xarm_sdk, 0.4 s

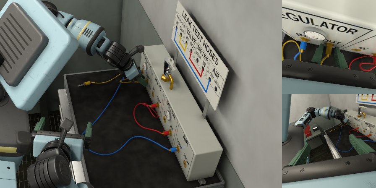R 269 -153 344, 28 91 -29, 95 -31 -5, 110. L 649 303 53, 63 0 -77, -1 -100 0, 31. Camera 203 -826 1072, 27 69 -67, 95 -29 9
right.set_servo_cartesian([269.0, -153.1, 343.6, -170.7, -72.9, 63.2])
right.set_gripper_position(850)
left.set_servo_cartesian([648.8, 303.0, 53.1, -179.7, -39.2, -0.7])
left.set_gripper_position(237)

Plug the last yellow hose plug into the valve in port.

right.set_servo_cartesian([269.1, -153.2, 343.7, -170.8, -72.9, 63.2])
left.set_servo_cartesian([636.7, 301.9, 67.4, -179.7, -39.6, -4.5])
